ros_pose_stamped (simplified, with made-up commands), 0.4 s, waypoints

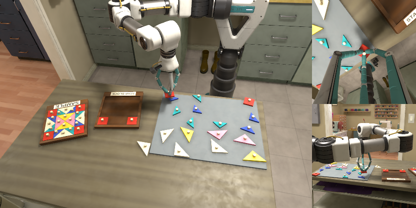R 449 -277 67, -1 0 -100, -91 -41 1, 7, tips 0 -9 199, 9 5 199, -9 5 199. Base. Camera 1143 -126 758, -65 -21 -73, -23 97 -7
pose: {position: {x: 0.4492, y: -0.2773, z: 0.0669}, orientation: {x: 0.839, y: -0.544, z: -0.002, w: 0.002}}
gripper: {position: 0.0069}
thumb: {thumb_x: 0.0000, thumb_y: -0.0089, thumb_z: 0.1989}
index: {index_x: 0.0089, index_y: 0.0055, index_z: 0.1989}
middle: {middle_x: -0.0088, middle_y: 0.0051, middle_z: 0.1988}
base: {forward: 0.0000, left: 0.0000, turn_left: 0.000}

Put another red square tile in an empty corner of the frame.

pose: {position: {x: 0.4713, y: -0.3876, z: 0.0660}, orientation: {x: 0.811, y: -0.586, z: 0.001, w: 0.002}}
gripper: {position: 0.0000}
thumb: {thumb_x: 0.0000, thumb_y: -0.0026, thumb_z: 0.1966}
index: {index_x: 0.0002, index_y: 0.0001, index_z: 0.1954}
middle: {middle_x: 0.0012, middle_y: 0.0011, middle_z: 0.1948}
